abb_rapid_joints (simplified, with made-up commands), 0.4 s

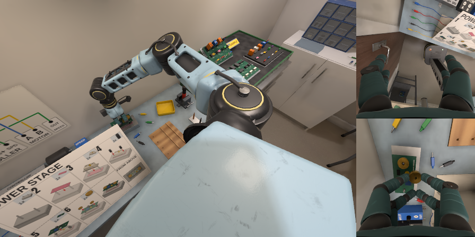R joints 85 39 -113 77 93 -64 -123, 532 -244 914, -1 0 -100, -94 33 1, 18, tips 18 -18 130, 19 17 130, -19 7 126, -19 -6 127. L joints 158 71 -137 97 -69 107 -69, 412 410 1268, 0 0 -100, 0 -100 0, 112, tips 19 66 131, 19 -66 131, -19 -66 131, -19 66 131. Torso joints 811. Base. Head -60 56. Camera 90 -61 1499, 28 -49 -83, -86 -50 0
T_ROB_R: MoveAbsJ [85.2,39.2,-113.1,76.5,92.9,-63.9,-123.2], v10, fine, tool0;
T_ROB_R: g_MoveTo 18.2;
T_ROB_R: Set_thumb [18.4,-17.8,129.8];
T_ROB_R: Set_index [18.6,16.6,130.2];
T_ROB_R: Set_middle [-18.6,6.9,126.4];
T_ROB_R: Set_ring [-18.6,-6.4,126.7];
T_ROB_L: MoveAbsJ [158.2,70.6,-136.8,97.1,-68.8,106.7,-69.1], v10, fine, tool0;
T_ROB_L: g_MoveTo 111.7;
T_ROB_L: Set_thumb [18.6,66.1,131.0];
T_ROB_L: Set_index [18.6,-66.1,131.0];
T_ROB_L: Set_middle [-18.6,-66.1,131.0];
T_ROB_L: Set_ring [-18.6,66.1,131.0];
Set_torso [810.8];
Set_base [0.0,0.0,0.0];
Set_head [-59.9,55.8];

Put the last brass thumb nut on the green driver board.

T_ROB_R: MoveAbsJ [83.3,27.6,-111.8,65.4,95.3,-64.7,-147.2], v150, fine, tool0;
T_ROB_R: g_MoveTo 3.3;
T_ROB_R: Set_thumb [18.5,-9.4,127.3];
T_ROB_R: Set_index [18.6,2.7,125.6];
T_ROB_R: Set_middle [-18.6,4.7,124.6];
T_ROB_R: Set_ring [-18.6,-3.6,125.6];
T_ROB_L: MoveAbsJ [158.4,70.4,-136.7,96.9,-68.6,106.9,-69.1], v10, fine, tool0;
Set_torso [809.0];
